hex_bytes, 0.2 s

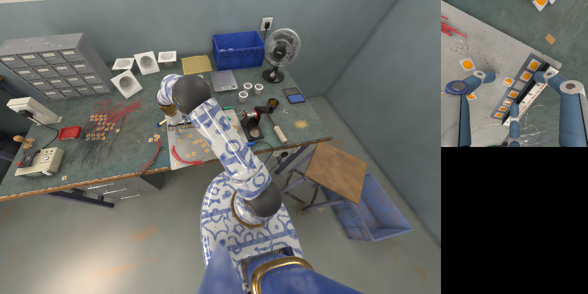R -246 696 523, -3 99 13, -17 -13 98, 74, tips 0 -45 146, 39 22 146, -39 22 146. Base. Camera 1480, 0 87 49, 100 0 0

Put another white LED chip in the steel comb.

80284E7D17427FE7FF754800800800800800800800800800800800800
